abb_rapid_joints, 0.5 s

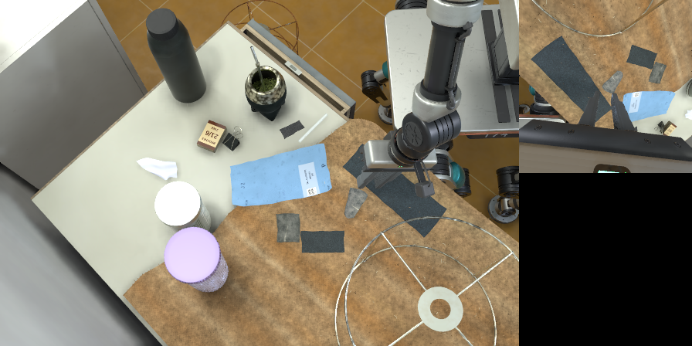R joints -33 48 23 114 105 -29 23, 360 349 62, 27 1 -96, 96 7 27, 27. Torso joints 231. Camera 493 739 1209, 8 -34 -94, -100 0 -9
MoveAbsJ [-33.2,47.8,23.0,114.4,104.8,-29.0,23.4], vmax, fine, tool0;
g_MoveTo 27.2;
Set_torso [231.1];

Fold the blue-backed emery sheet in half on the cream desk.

MoveAbsJ [-6.2,60.1,39.3,94.7,128.9,-44.4,-26.6], vmax, fine, tool0;
g_MoveTo 32.2;
